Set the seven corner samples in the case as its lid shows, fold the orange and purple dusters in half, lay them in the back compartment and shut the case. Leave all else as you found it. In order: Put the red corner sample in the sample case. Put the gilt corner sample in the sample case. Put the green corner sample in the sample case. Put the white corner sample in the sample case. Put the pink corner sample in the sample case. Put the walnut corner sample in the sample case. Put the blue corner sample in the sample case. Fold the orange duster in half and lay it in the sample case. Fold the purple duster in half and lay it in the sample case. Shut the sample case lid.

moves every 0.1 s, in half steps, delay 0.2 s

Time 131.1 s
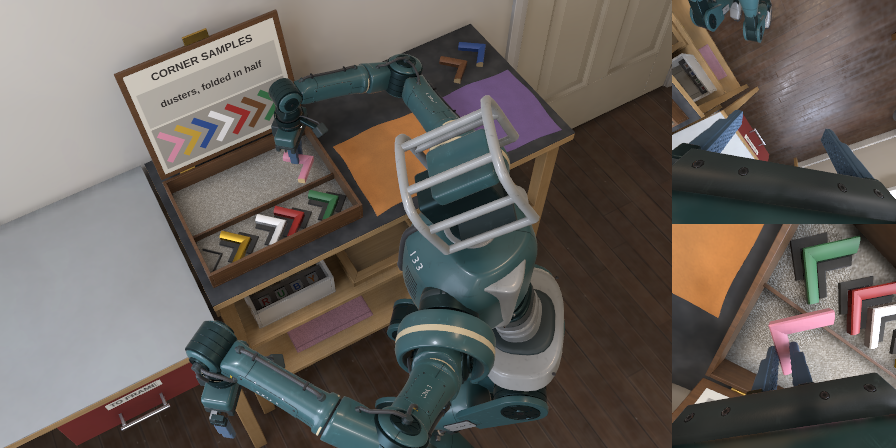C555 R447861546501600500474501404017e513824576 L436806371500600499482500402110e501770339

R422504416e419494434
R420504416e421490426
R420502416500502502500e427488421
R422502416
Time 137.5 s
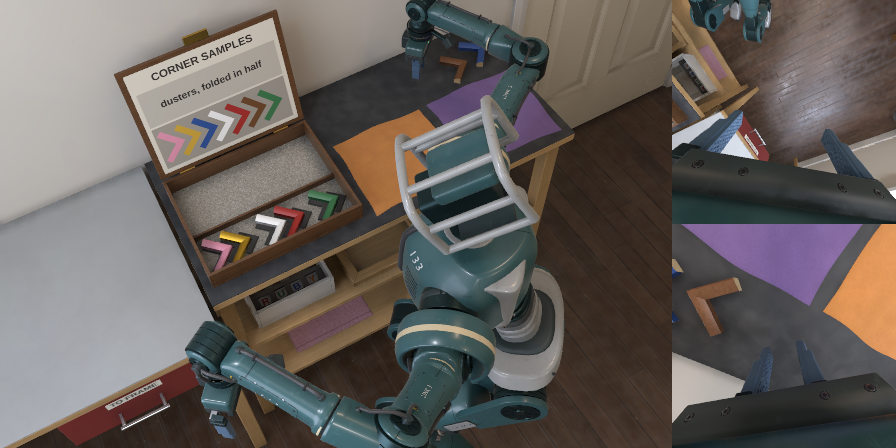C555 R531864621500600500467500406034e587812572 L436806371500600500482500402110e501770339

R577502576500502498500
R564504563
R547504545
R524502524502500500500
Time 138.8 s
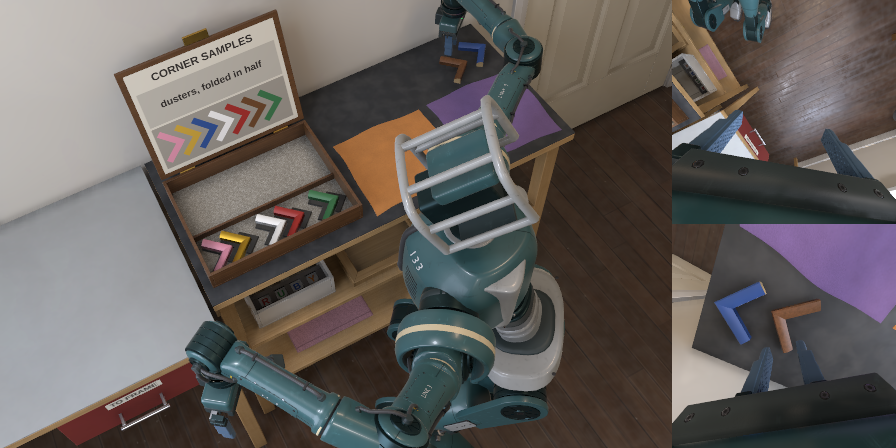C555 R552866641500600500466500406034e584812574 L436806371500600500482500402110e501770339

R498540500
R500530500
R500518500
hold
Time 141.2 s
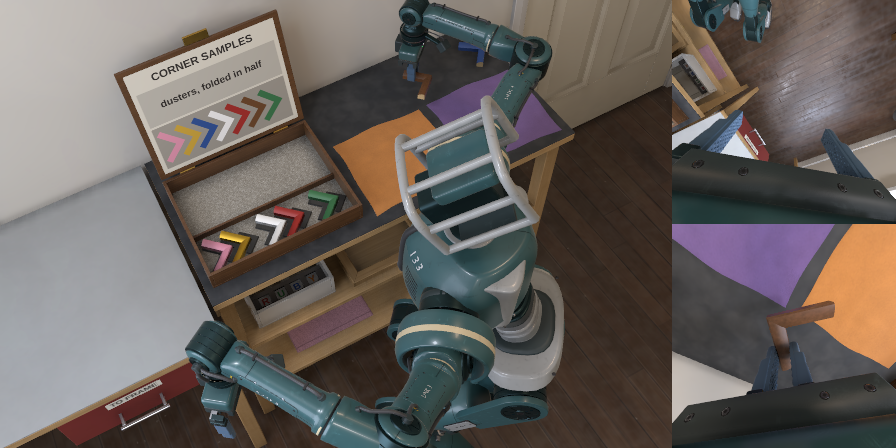C555 R522858608500600501468501405017e588811572 L436806371500600499482500402110e501770339

R424502410
R424502410496498502500
R424500410
R426500411
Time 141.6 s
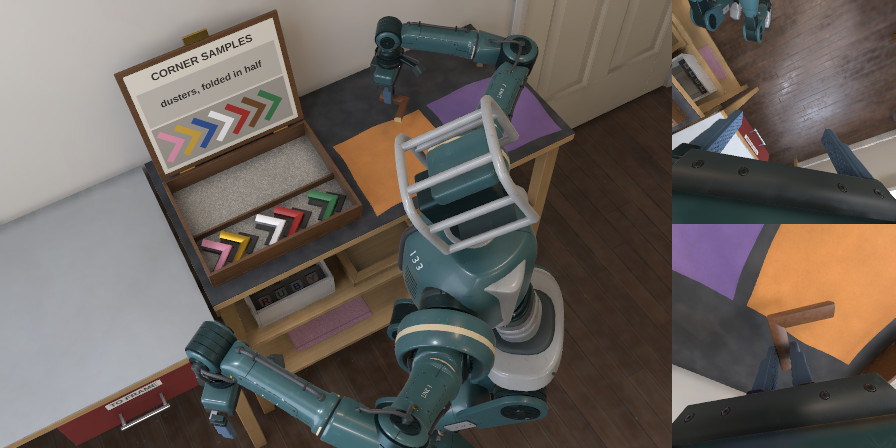C555 R509858591501600501468501405017e580813577 L436806371500600499482500402110e501770339

R424500410
R424500410
R424500410498498498500
R426500411
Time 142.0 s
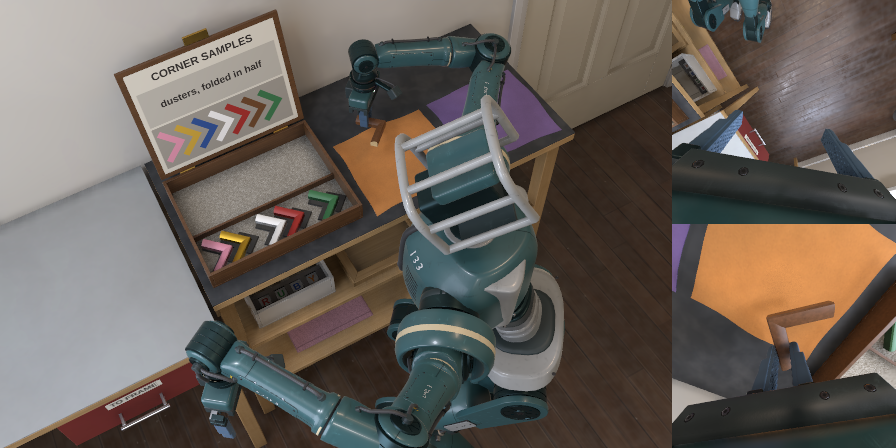C555 R491858570500600500469500405017e564816582 L436806371500600499482500402110e501770339

R424500410
R424500410e386516490
R426500413
R426500413
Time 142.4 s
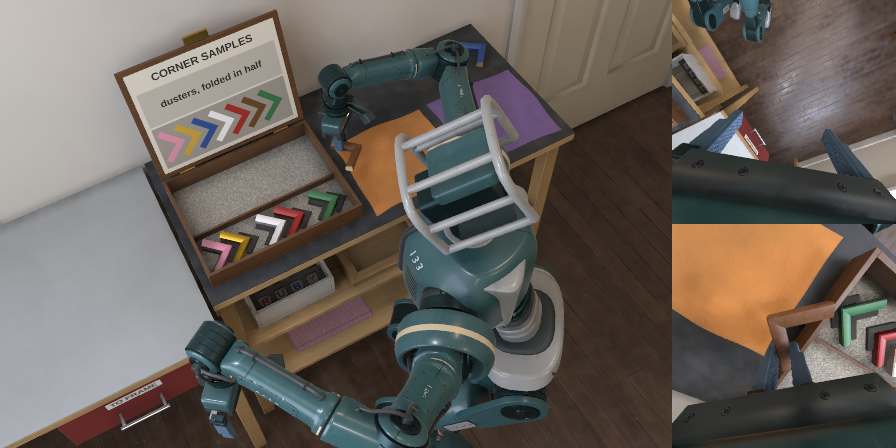C555 R475858552501600500470500405017e540822584 L436806371500600499482499402110e501770339

R428504413
R430508415500498500500e401504457
R443516432e428494465
R461524455e458492477
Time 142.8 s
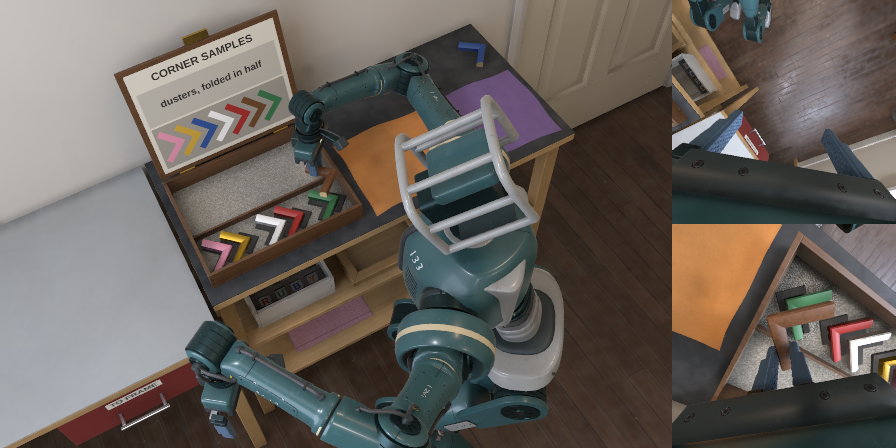C555 R462858536500600500470500405017e516825578 L436806371500600499482499402110e501770339

R481518479e481496489
Re496502498
hold
hold
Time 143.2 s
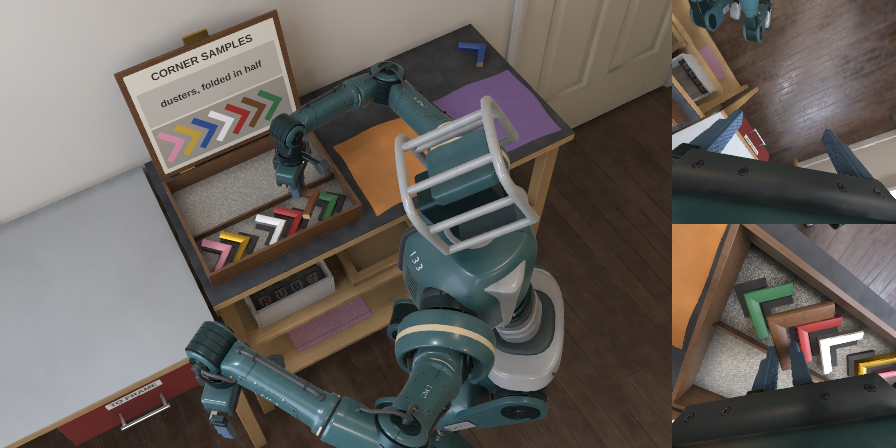C555 R451862523501600500470500404017e505824572 L436806371500600499482500402110e501770339

R500526502502500500500
R502550502504500502500
R502558502
R502550502502500502500
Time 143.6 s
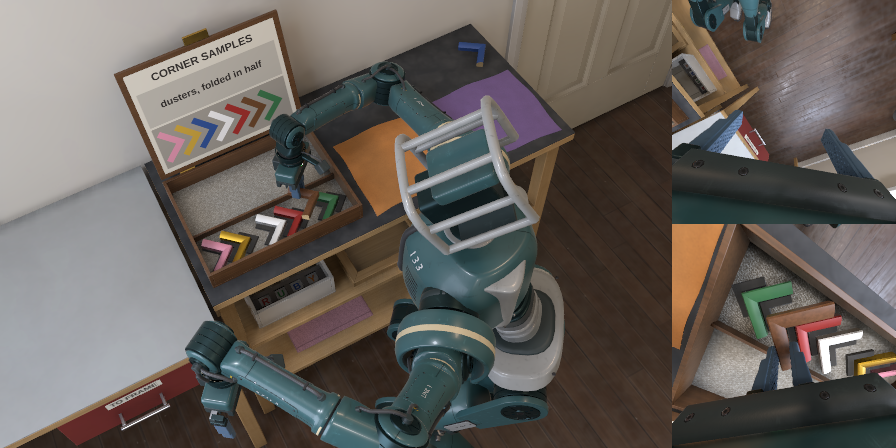C555 R451864523500600500470500404017e505824572 L436806371500600500482500402110e501770339

R502538502502500500500
R500526502502500500510
R500512500500500500507
hold
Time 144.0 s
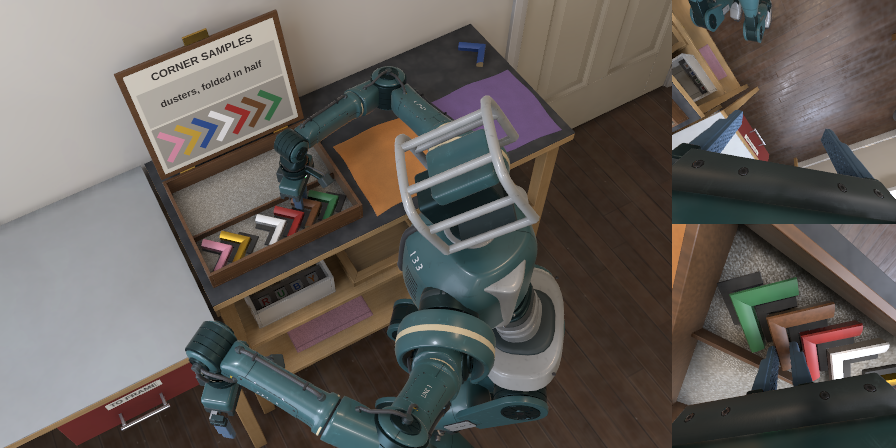C555 R452874523499600502471502404017e507829572 L436806371500600500482500402110e501770339

hold
R500498500
R500476500
R504448504500500500510
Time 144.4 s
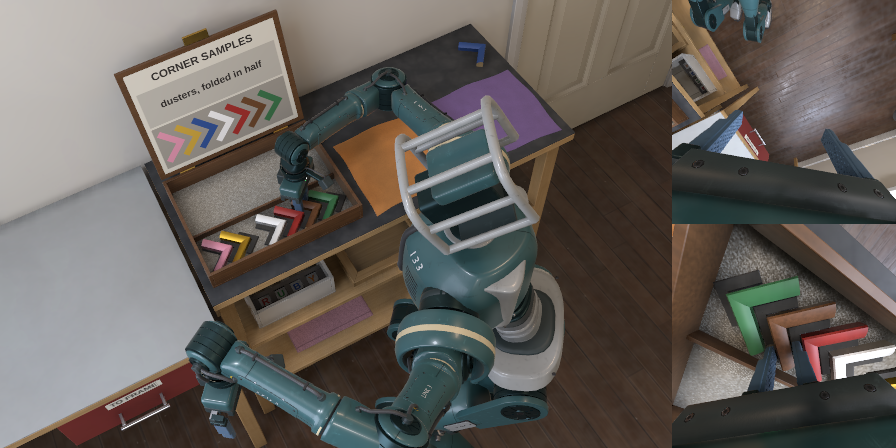C555 R451876523499600502471502404024e507829572 L436806371500600500482500402110e501770339

R517424517
R531422536
R550442560500498500500
R565474575
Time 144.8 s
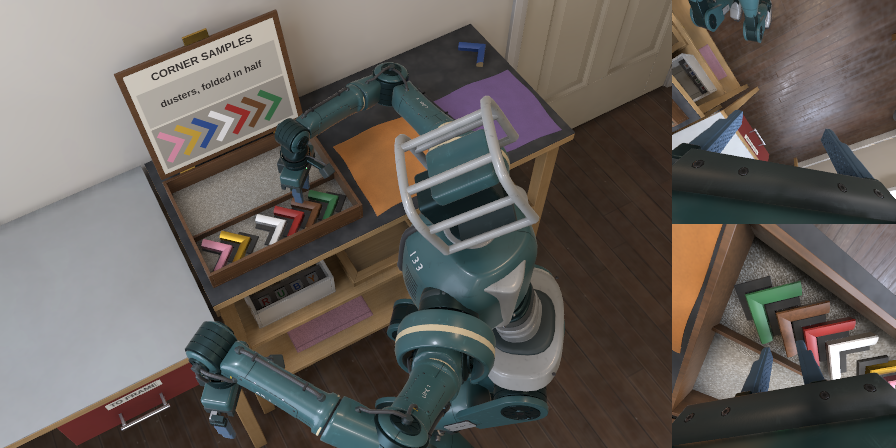C555 R454864526499600502470502404034e508826573 L436806371500600500482500402110e501770339

R572494583
R572502583498498500500
R572504583
R572504583500498500500
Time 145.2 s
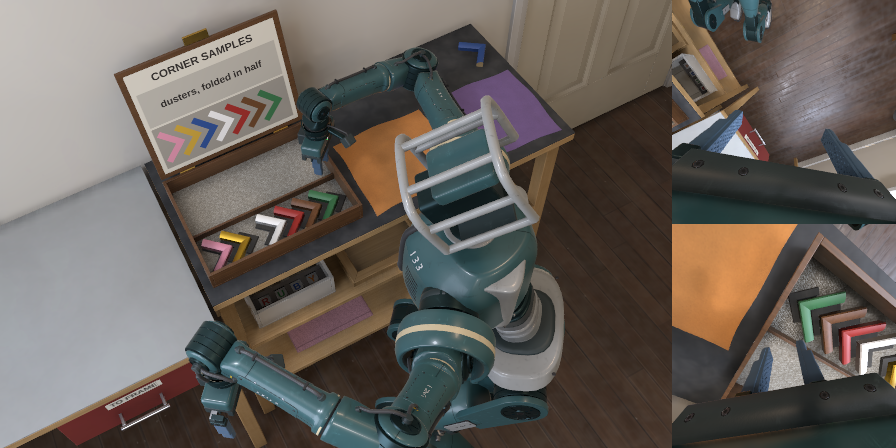C555 R465859539499600502471502404034e524823581 L436806371500600500482500402110e501770339

R570504583
R572504585500498498500
R572504585500498498500
R572504585500498500500
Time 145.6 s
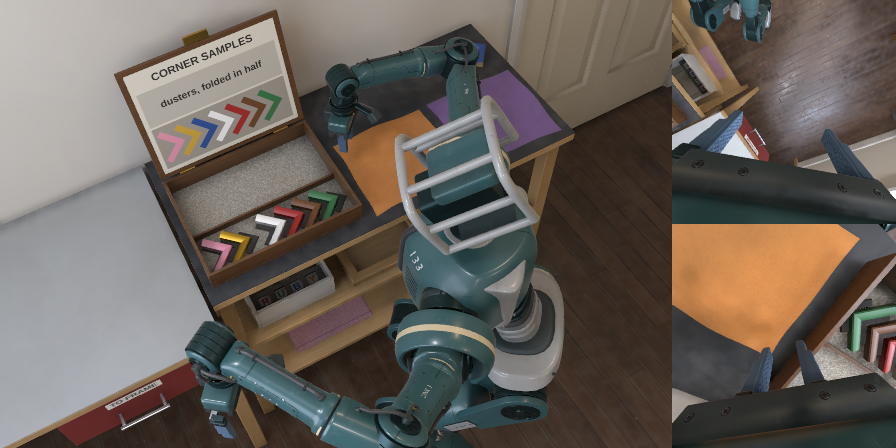C555 R480860557499600501473501404034e549820584 L436806371500600500482500402110e501770339

R572504583502498500500e588486478
R572502585502498500500e582492474
R572504583
R574504586500498500500
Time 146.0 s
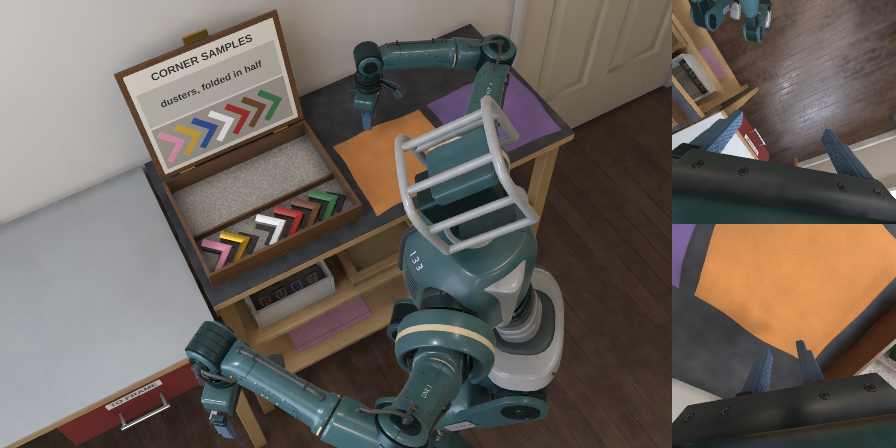C555 R497861576499600501475501403034e570816581 L436806371500600500482500402110e501770339

R572504585
R572504585
R572504583502498498500e533498480
R574504584
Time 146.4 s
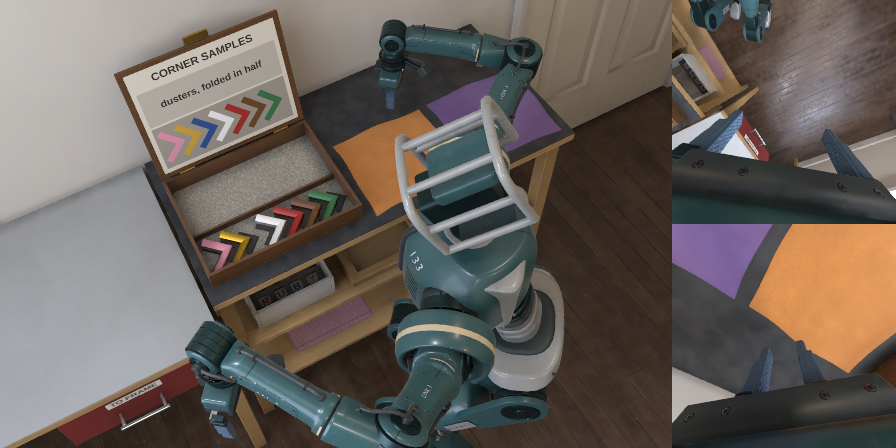C555 R512861594499600500476500403034e584814575 L436806371500600500482500402110e501770339

R572504583502498500500
R574504584500498500500
R572502583
R572504583502498498500
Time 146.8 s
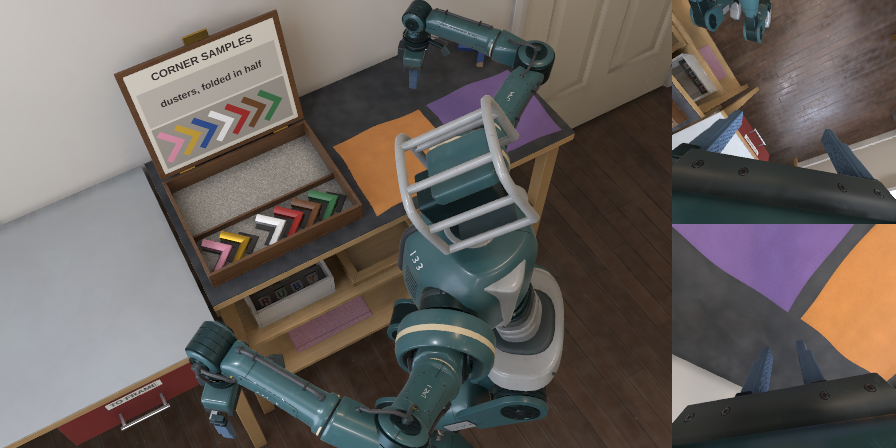C555 R527862611499600500477500403034e590813571 L436806371500600500482500402110e501770339

R572504583
R572504583502498498500e485508511
R572504583
R572504583500498500500
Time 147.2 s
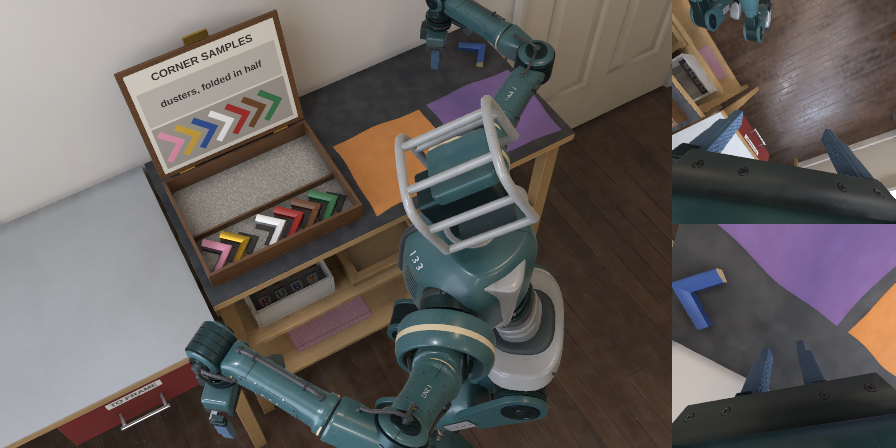C555 R541863627500600500478500402034e590812570 L436806371500600500482500402110e501770339

R570504581
R565504579502498498500
R555504568
R540504551502498498500
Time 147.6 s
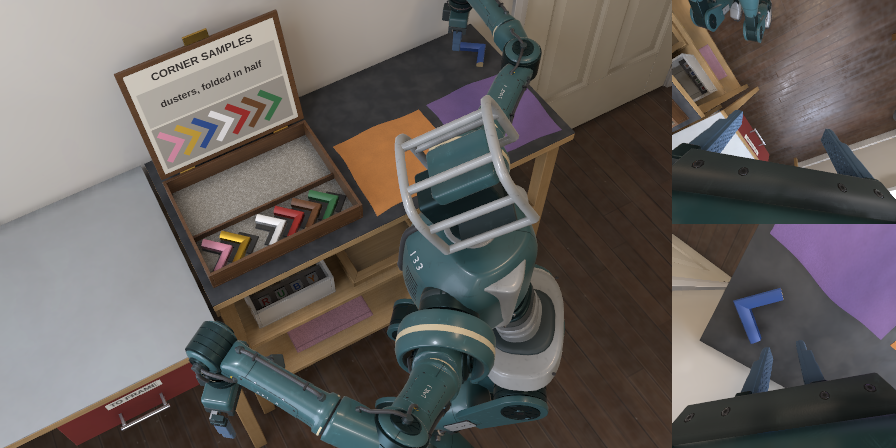C555 R556864644499600499479499402034e584814575 L436806371500600500482500402110e501770339

R522502528
R505502510
hold
hold
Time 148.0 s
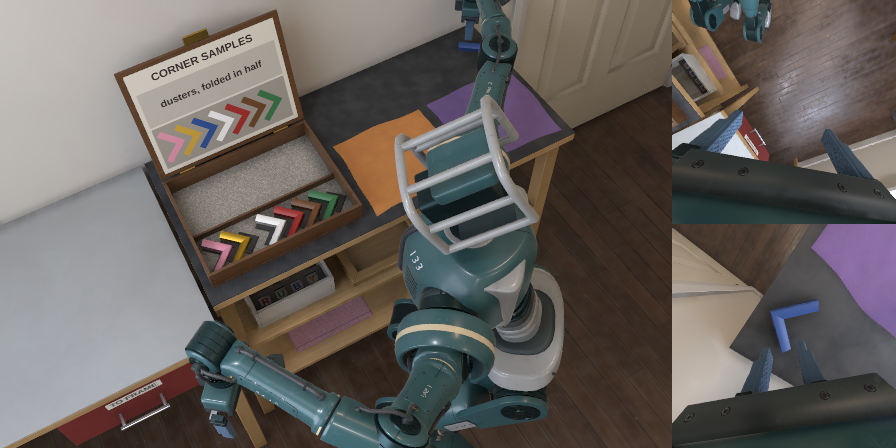C555 R565864655500600500481500402034e571815580 L436806371500600500482500402110e501770339

hold
hold
R500518500
R500536502
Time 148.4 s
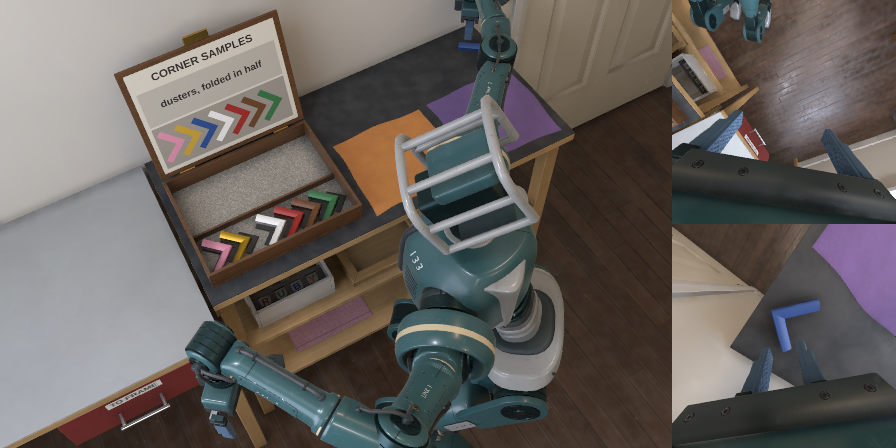C555 R565864655500600500481500402034e571815580 L436806371500600500482500402110e501770339

R500546502
R498546502
R498538502
R500530500
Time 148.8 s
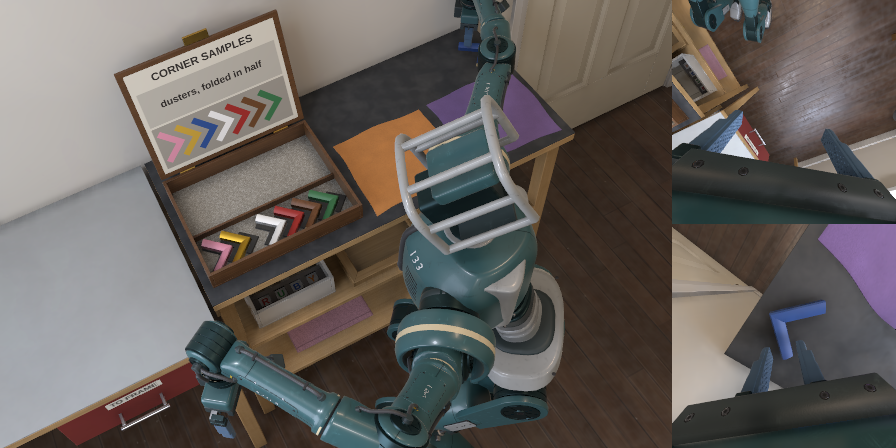C555 R565872655500600500481500402034e571817580 L436806371500600500482500402110e501770339

R500516500
hold
R500500500
R500500500500500500475
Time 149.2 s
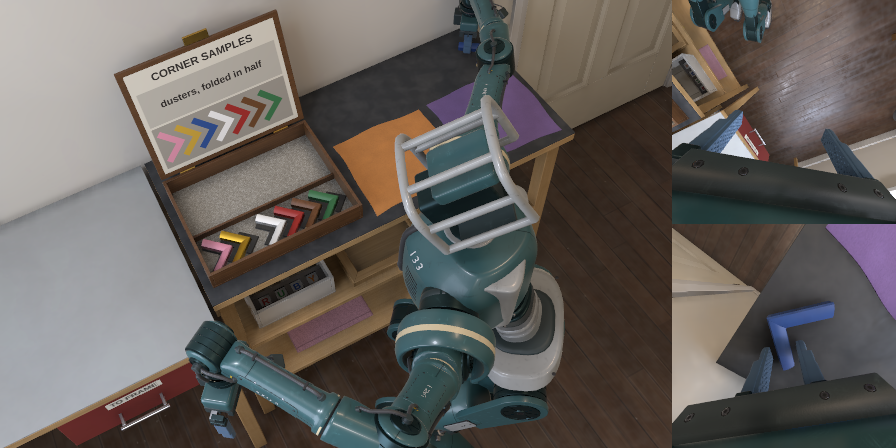C555 R565877655500600500481500402034e570818581 L436806371500600500482500402110e501770339

hold
hold
hold
hold
hold
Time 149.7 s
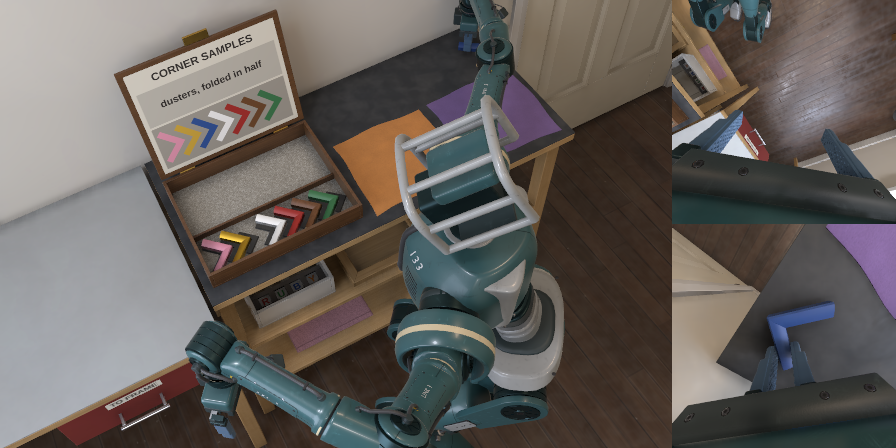C555 R565877655500600500481500402018e570818581 L436806371500600500482500402110e501770339

R500496500
R500474500
R496448496
R485424483
R470416470
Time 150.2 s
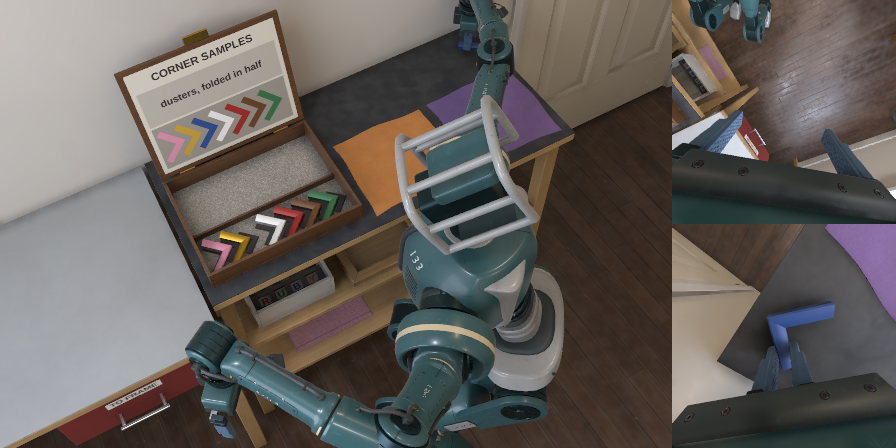C555 R565876655500600500481500402017e570818581 L436806371500600500482500402110e501770339

R449434450
R431464433498502502500
R423488420
R422498418498502502500
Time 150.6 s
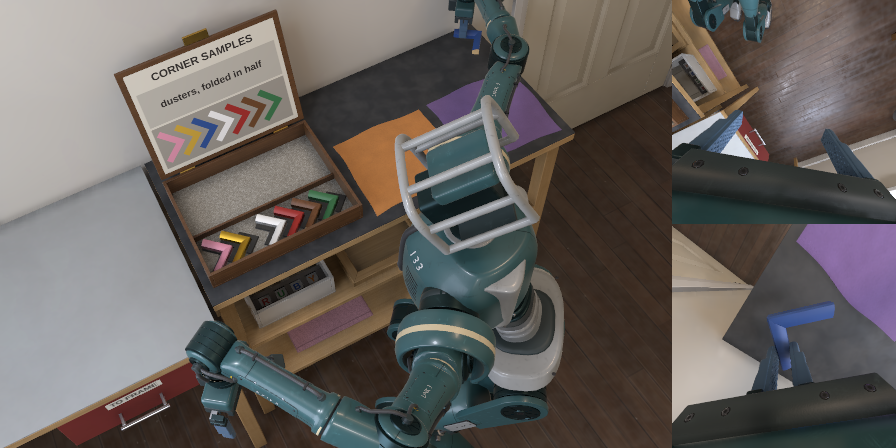C555 R559860650501600501480501402017e578813577 L436806371500600499482500402110e501770339

R422500418
R418500418498502502500
R418500418
R418500418496502500500e496510504
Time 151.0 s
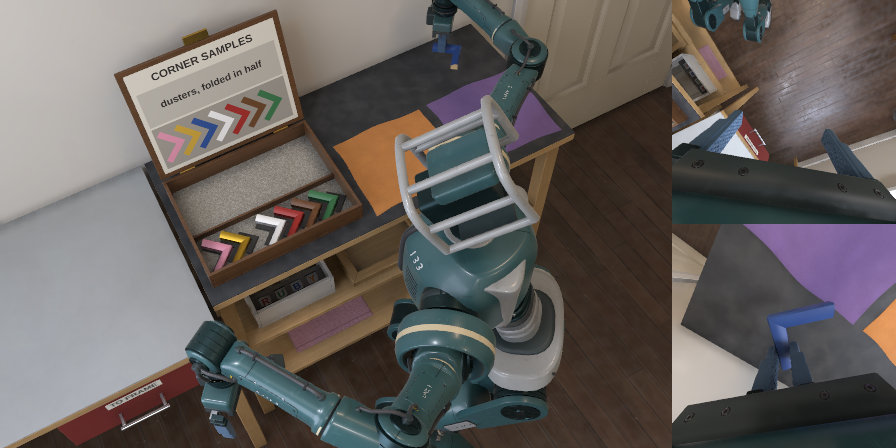C555 R545858635500600501479501402017e587812573 L436806371500600499482500402110e501770339

R420500416
R418502416
R420502418498502502500
R420500418
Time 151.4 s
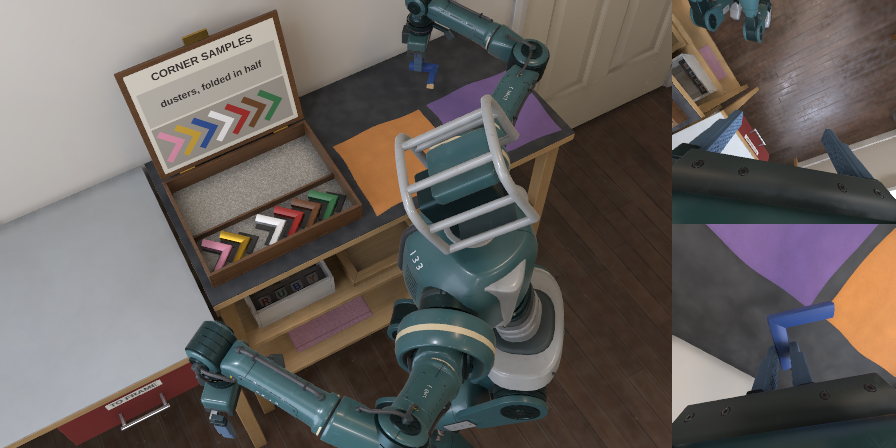C555 R527858616501600501478501402017e587813573 L436806371500600499482500402110e501770339

R422500418
R422500418498502500500
R420500420
R420500418
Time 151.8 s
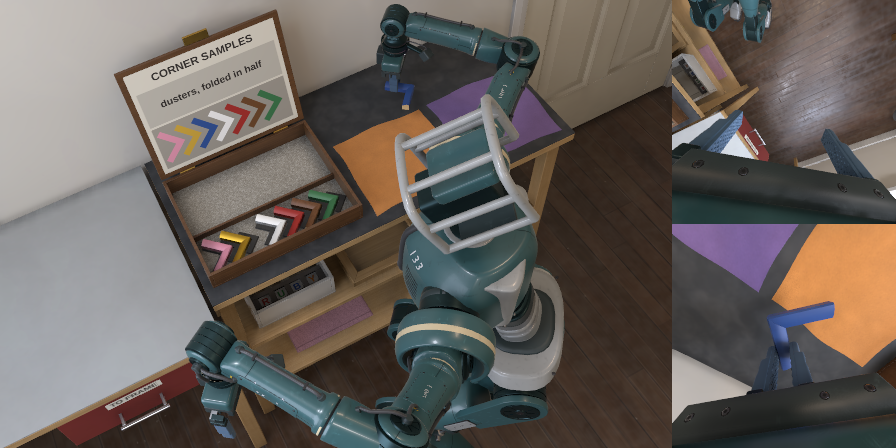C555 R510858599500600501477501403017e581814576 L436806371500600499482500402110e501770339

R421500420
R423500420498502500500
R423500420
R422500418
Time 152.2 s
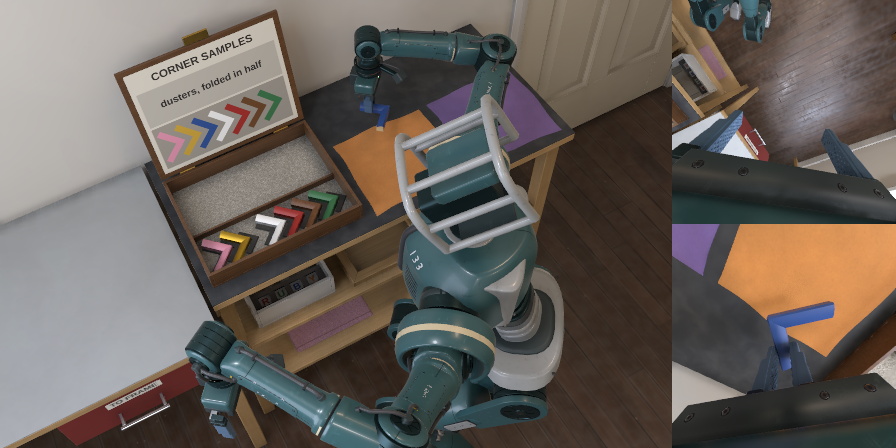C555 R494858583500600501476501403017e568816581 L436806371500600499482500402110e501770339

R421500420500502500500
R421500420
R421500420498502500500
R422500418e395508486
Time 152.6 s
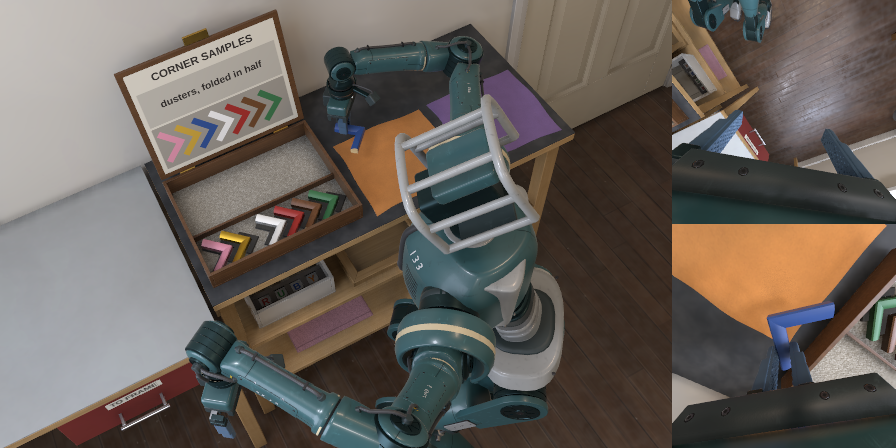C555 R478858566500600500474500403017e548819584 L436806371500600499482500402110e501770339

R421500420e397504479
R421500420500502500500
R421502420
R423500420
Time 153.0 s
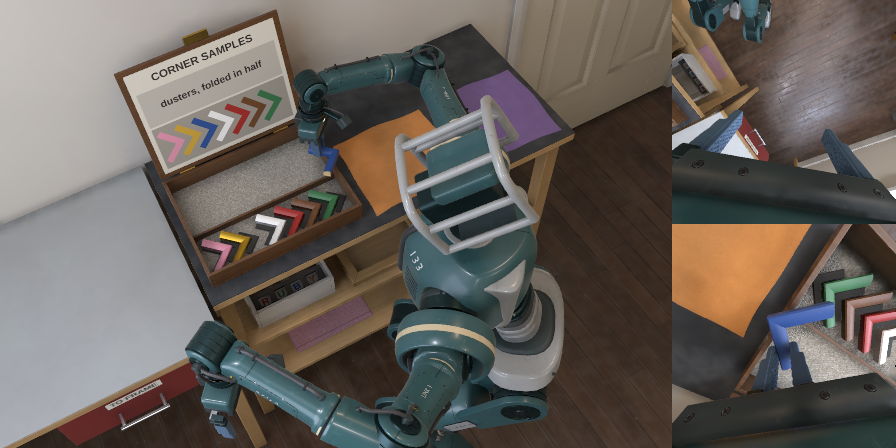C555 R463858551500600500474500404017e526822581 L436806371500600499482499402110e501770339

R423500420
R423500420500502502500
R421500420
R421500420500502500500
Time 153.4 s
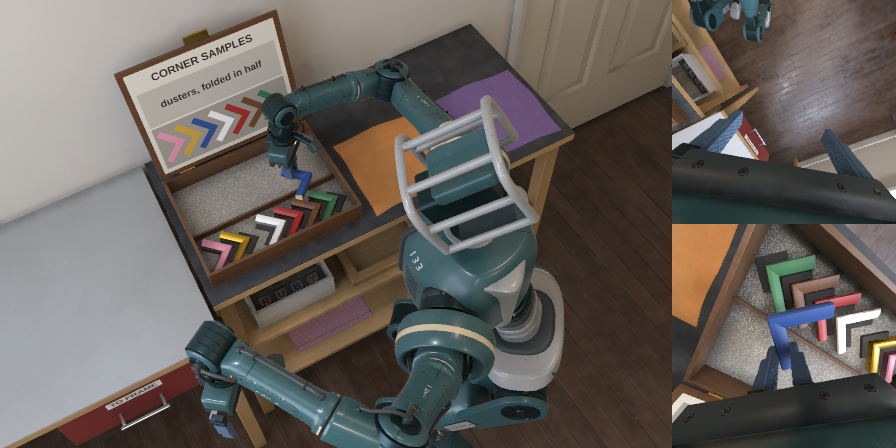C555 R445858532501600500473500404017e505823572 L436806371500600499482499402110e501770339

R423504422
R427508425500502502500
R442516442
R459524461e471500458
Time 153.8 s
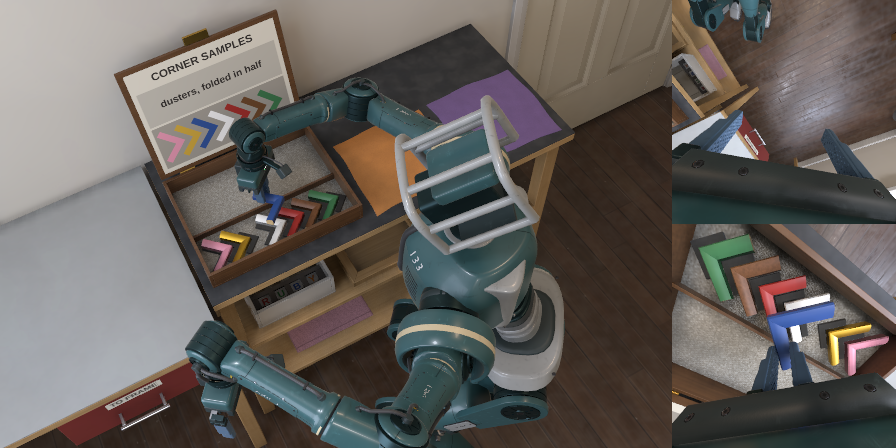C555 R431858518501600500471500404017e488823557 L436806371500600499482499402110e501770339

R479520482
hold
hold
hold
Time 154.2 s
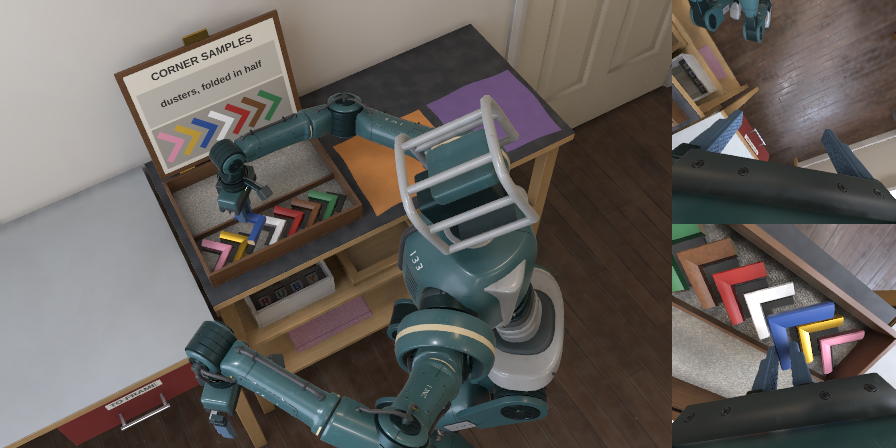C555 R419862506500600500471500404017e481822547 L436806371500600499482500402110e501770339

R500524500502500500500 L500500500500500500460
R500546500506500500500 L500500500500500500460
R500556500 L500500500500500500460
R500548502
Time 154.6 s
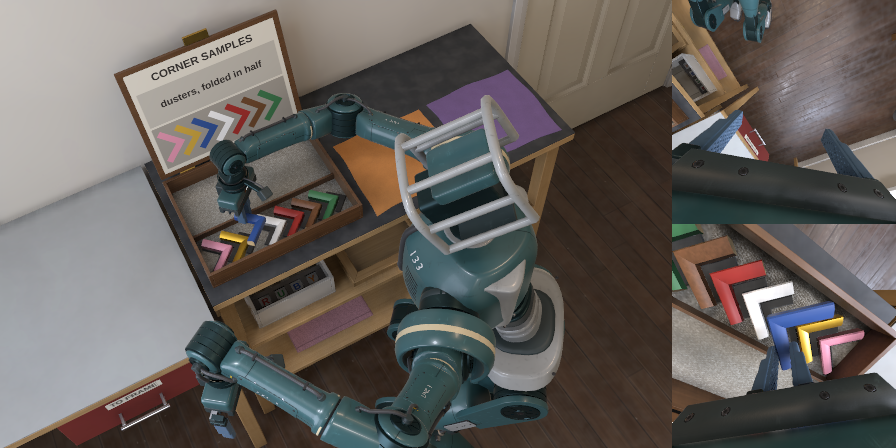C555 R419862506500600500471500404017e481823547 L436806371500600500482500402110e501770339

R500538502
R500526500500500500510 L500500500500500500460
R500512500500500500507 L500500500500500500460
L500500500500500500460
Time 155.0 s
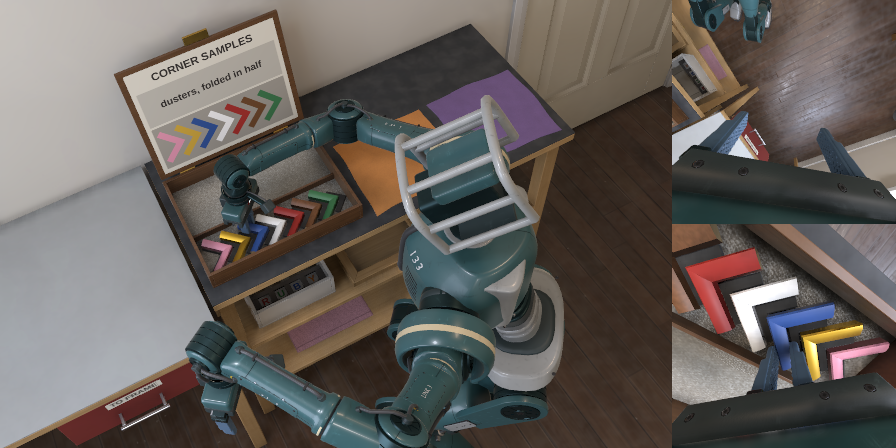C555 R419874507500600502471502404017e481828547 L436806371500600500482500402092e501770339

L500500500500500500466
R500496500
R500472500500498500500
R502446498500496502516
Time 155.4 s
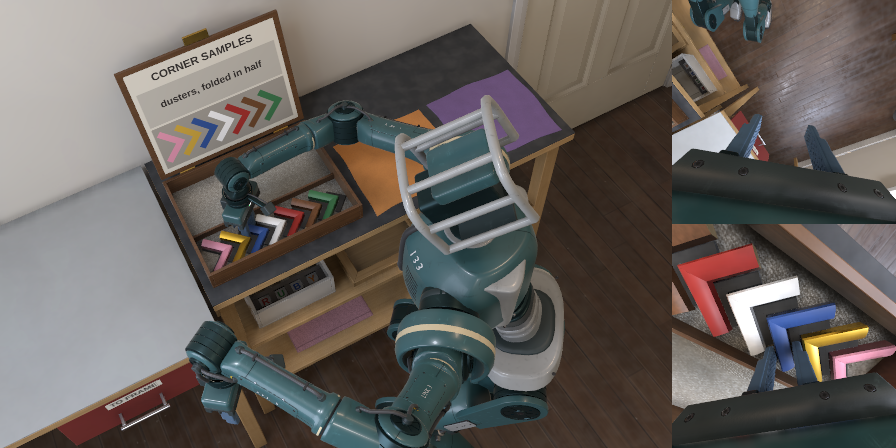C555 R419875507500600502471502404024e481829547 L436806371500600500482500402056e501770339

R508430499500484504500
R514432499498472504500e509466517
R516446499496466506500
R518466499496464506500
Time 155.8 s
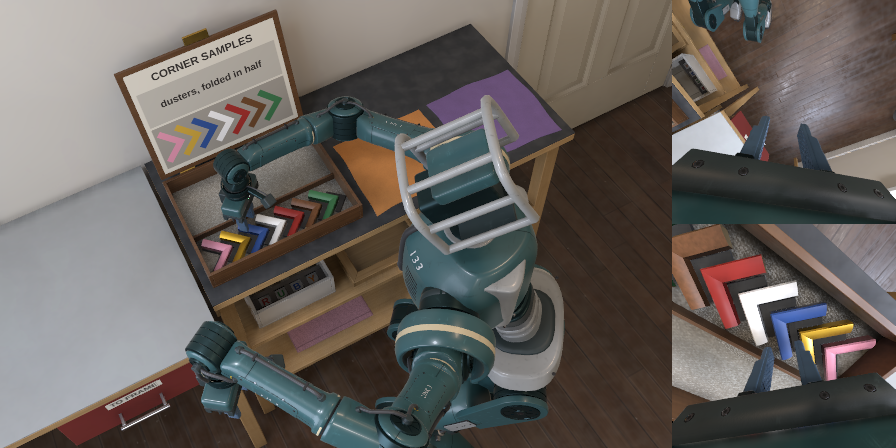C555 R420866506498600502475502403035e481825548 L436806371500600500482500402040e501770339

R520482497496462506500
R520488497496462506500
R520492497496462506500
R520496499496462506500
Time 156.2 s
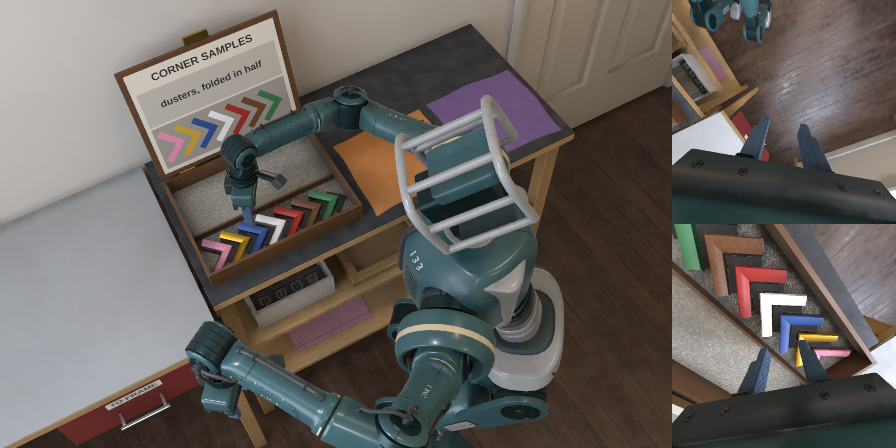C555 R423858506495600499498499400040e484822552 L436806371500600500482500402040e501770339

R520498497496462506500
R520496497496462506500
R520496497495462508500
R520498497495462508500
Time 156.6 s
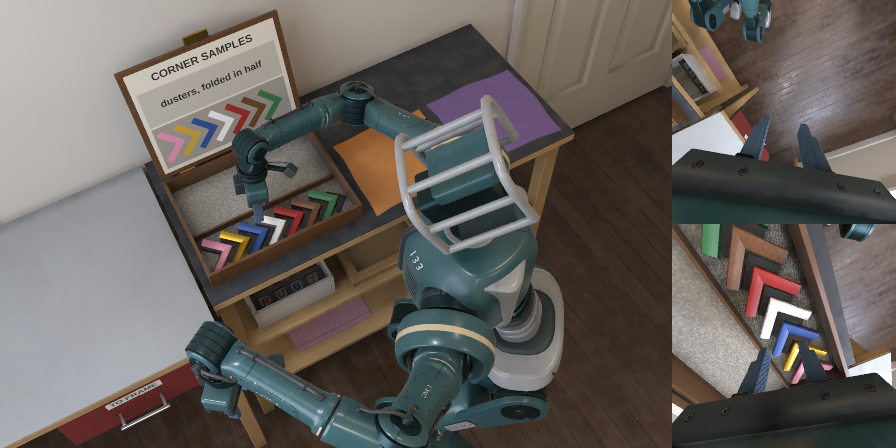C555 R428857506491599493529496404040e488823557 L436806371500600500482500402040e501770339

R520498499496462506500e519502519
R520496497496462506500e517498517
R520496497496462506500
R522496498496462506500
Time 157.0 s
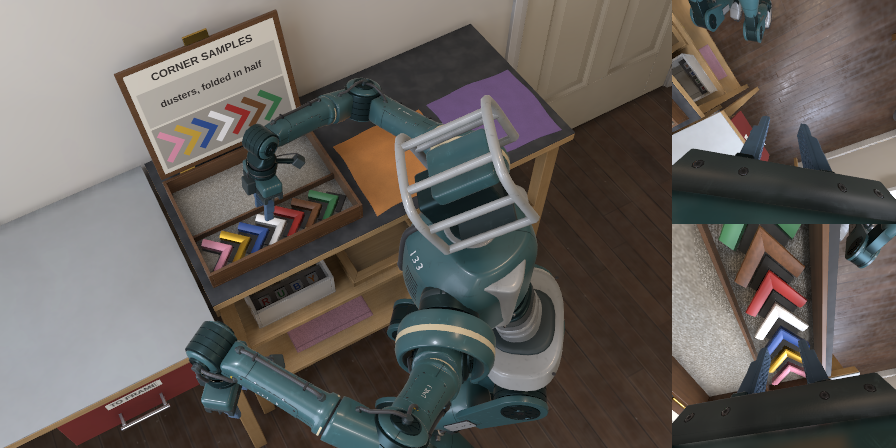C555 R433856505489599487554495416040e491824561 L436806371500600500482500402040e501770339

R522496500496464506500
R522496498495464508500
R520498497495462508500
R522498498496462506500
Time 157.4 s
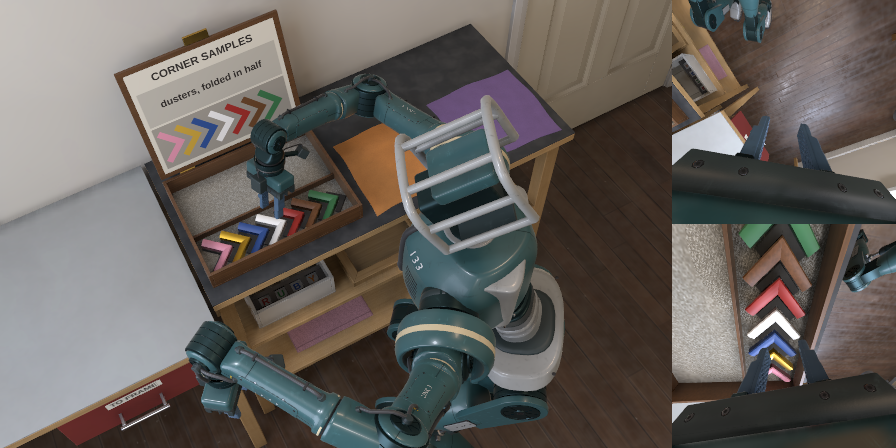C555 R437855505490598481575495434040e495825564 L436806371500600500482500402040e501770339

R522496498498462506500
R522496498498462506500
R520498497496464506500
R518498499496468506500
